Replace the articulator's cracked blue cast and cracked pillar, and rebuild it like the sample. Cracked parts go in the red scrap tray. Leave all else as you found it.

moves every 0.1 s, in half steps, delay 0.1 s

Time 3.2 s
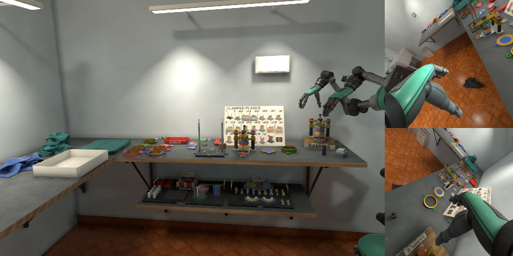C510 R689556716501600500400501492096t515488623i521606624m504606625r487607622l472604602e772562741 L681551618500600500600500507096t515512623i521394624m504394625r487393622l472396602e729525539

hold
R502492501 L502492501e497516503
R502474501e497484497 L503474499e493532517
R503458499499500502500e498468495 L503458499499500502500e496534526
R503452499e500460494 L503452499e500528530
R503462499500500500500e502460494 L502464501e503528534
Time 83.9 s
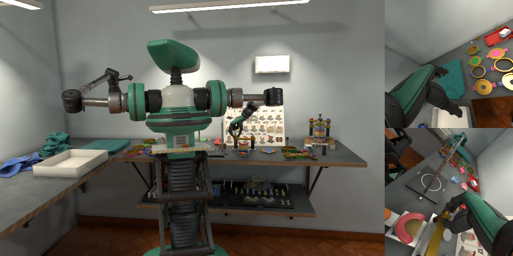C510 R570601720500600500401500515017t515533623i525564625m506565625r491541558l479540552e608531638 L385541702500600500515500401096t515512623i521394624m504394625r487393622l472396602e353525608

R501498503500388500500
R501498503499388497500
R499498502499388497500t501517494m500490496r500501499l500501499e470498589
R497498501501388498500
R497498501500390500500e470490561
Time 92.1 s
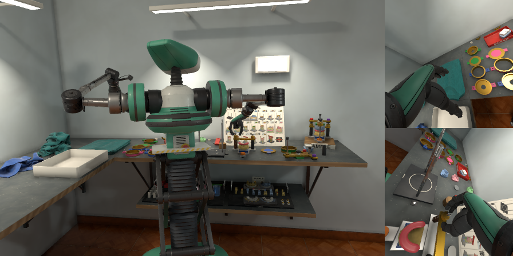C510 R570597719501600499419501559033t515523624i523571626m506571625r490540565l479539559e608531630 L385541702500600500515500401096t515512623i521394624m504394625r487393622l472396602e353525608

R496504498502590501500e493482454
R496504500502582501500
R495508502502580501500e497504486
R497514503500582500500e501516503
R498512504502564501500
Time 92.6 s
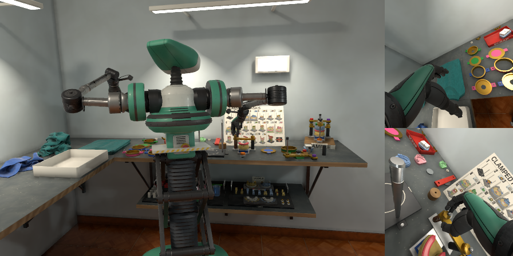C510 R569599719500600499481501598033t515523624i523571626m506571625r490541566l479539559e607528620 L385541702500600500515500401096t515512623i521394624m504394625r487393622l472396602e353525608

R500506504503532499500
hold
hold
R501500498500500500500i500499500
Rt500505500i500494500m500495500
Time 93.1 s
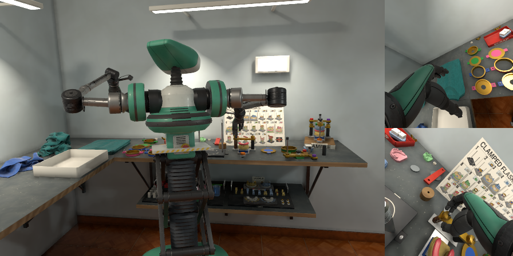C510 R569600719500600500502500600033t515523624i523571626m506571625r490541566l479539559e607530621 L385541702500600500515500401096t515512623i521394624m504394625r487393622l472396602e353525608

Rt500509500
Rt500504500i500494500
Rt500503500i500499499m500495500
Ri500498499m500498500
R501500498500496500500t500504499i500496499m500498499
R501500498500478500500t501511497i499492499m500495498r500500497l500501498
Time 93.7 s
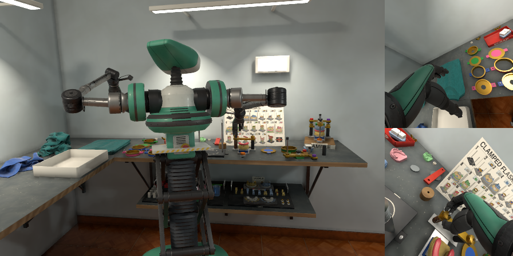C510 R569600719500600500503500600022t515529624i523567625m506565626r490541566l479539559e607530621 L385541703500600500515500401096t515512623i521394624m504394625r487393622l472396602e353525608

R502500496497458501500t502518494i499489497m500491496l501500497
R502500496497440501500t502518494i499488496r500500497
R501500498500428500500i498487496m499490496r500500497l501501497
R503500499500422500500r500500497l501500498
R503500499500418500500l500500498
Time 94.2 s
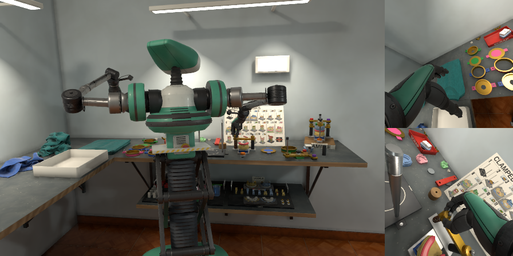C510 R570600719500600499465501594017t516533623i524565625m506564625r490540562l479539556e607527621 L385541703500600500515500401096t515512623i521394624m504394625r487393622l472396602e353525608

R502498501502416501500t501516495m500491497r500500497l500500498
R502498501501408503500l500500498
R502498501499398502500
R502498501500390500500i499487496r500501498l500501498
R502498501500388500500
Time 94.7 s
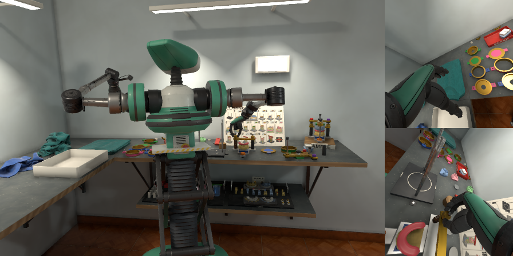C510 R570600720500600500410500543017t515533623i523566625m506564625r490540559l479540553e608530633 L385541702500600500515500401096t515512623i521394624m504394625r487393622l472396602e353525608

R502498501500388500500
R501500503500390500500t501517494r499501499l500501499
R499500502501390498500
R500500500501390498500e472502584
R500498500501388498500r500501499
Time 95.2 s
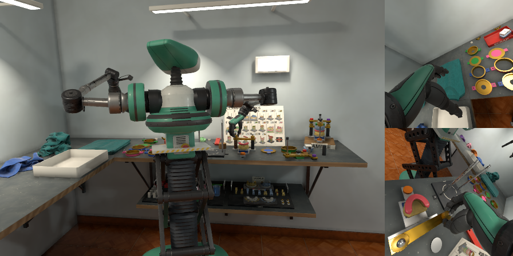C510 R570600720500600500413500450017t515533623i524565625m506564625r490542557l478541551e604532657 L385541703500600500515500401096t515512623i521394624m504394625r487393622l472396602e353525608

R500498500500388500500e470492568
R498500499498398499500
R499498497499416497500
R500500496501442498500
R502500496500472500500
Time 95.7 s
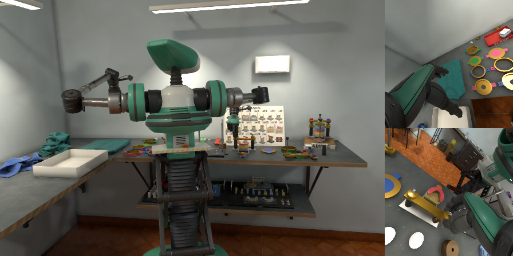C510 R570600720500600500485500401017t514532624i524564625m506563625r490543556l478541551e597532672 L385541703500600500515500401096t515512623i521394624m504394625r487393622l472396602e353525608

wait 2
Rt503519494m500493497
Rt502514496i499492498m500495498
Rt501505499i500497499m500498499
R501498498500508500500t500499500i500501500m500501500
R503498499500532500500t500499500
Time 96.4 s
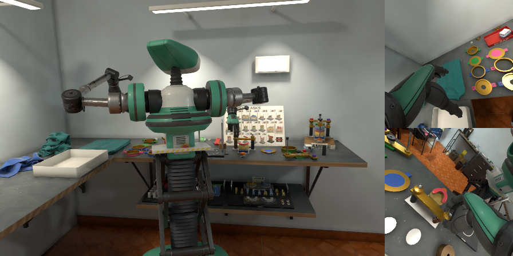C510 R570600720500600500498500400018t514530624i524564625m506563625r490543556l478541551e597532673 L385541703500600500515500401096t515512623i521394624m504394625r487393622l472396602e353525608

R502496501500562500500t500499500i500502500m500502500
R503490499502592501500t500499500i500503500m500502500
R503486497502612501500t501495500i500506500m500506500r500499501l500499501
R503486497499622502500m500506500r500497503l501498503
R502488496499624502500t501495500r500498506l501498505
